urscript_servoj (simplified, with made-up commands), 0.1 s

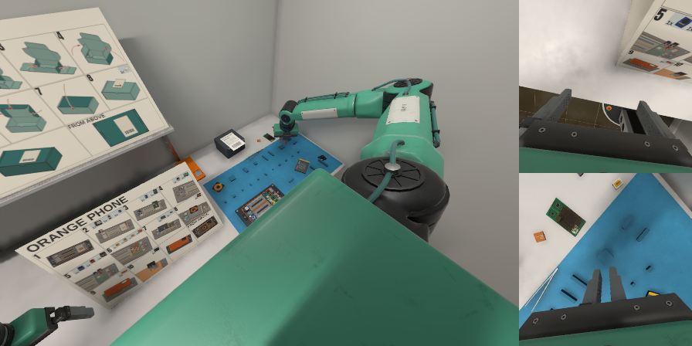R joints 68 78 -94 92 74 -59 60, 523 -586 59, 13 -11 -99, -63 -78 0, 14. L joints 21 71 -35 137 69 -94 56, 365 332 154, 0 0 -100, 2 -100 0, 110. Torso joints 709. Base. Head -42 53. Camera 109 -50 689, 44 -40 -80, -67 -75 0
right: servoj([1.1858, 1.3550, -1.6420, 1.6094, 1.2972, -1.0342, 1.0393])
right: rq_move(224)
left: servoj([0.3641, 1.2416, -0.6048, 2.3900, 1.1998, -1.6467, 0.9771])
left: rq_move(0)
set_torso([0.709])
set_base([0.000, 0.000, 0.0000])
set_head([-0.7290, 0.9298])

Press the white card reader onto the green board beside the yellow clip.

right: servoj([1.2576, 1.2952, -1.6996, 1.4624, 1.3161, -1.0718, 1.2713])
left: servoj([0.3682, 1.2424, -0.6019, 2.3918, 1.2060, -1.6512, 0.9782])
set_torso([0.706])
set_base([0.000, 0.000, -0.0001])
